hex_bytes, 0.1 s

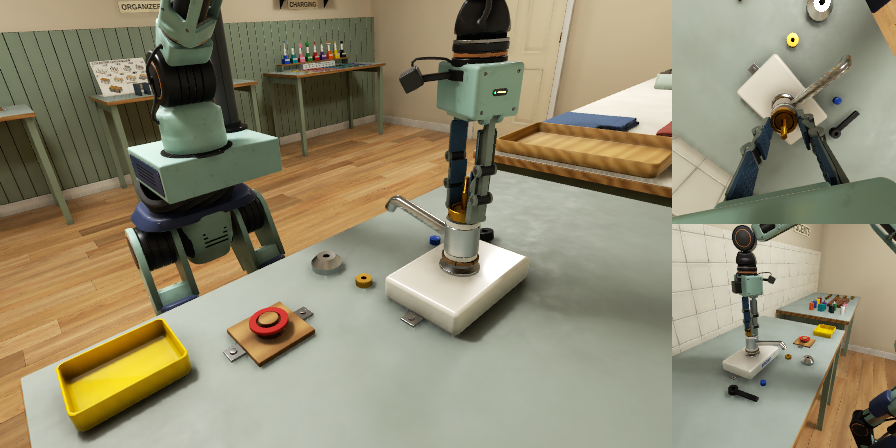R 170 225 510, 0 100 0, -25 0 97, 42. Base. Camera 374, -3 44 90, 100 6 0

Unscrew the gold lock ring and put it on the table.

8098017FD7F97FA55DC2E800800800
